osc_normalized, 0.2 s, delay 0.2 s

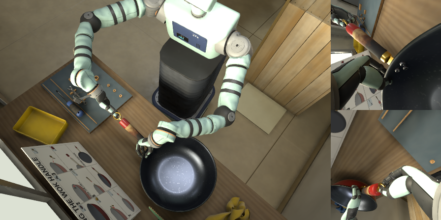R 642 -54 148, 16 98 -9, -23 -6 -97, 0, tips 14 36 103, 18 48 104, 4 43 104. L 701 139 82, 46 28 -84, -11 96 26, 0, tips 13 -34 103, 18 -43 105, 3 -43 103. Base. Camera 905 305 1070, -39 -20 -90, -55 83 6

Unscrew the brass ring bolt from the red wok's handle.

[-0.001, 0.006, 0.002, -0.067, -0.585, 0.214, 1.00, 0.000, 0.000, 0.000, 0.000, 0.000, 0.000, 0.000, 0.000, 0.000, 0.000, 0.000, 0.000, 0.000, 0.000, 0.000, 0.99, 0.000, 0.000, 0.000, 0.000, 0.000, 0.000, 0.000, 0.000, 0.000, 0.000, 0.000, 0.000]
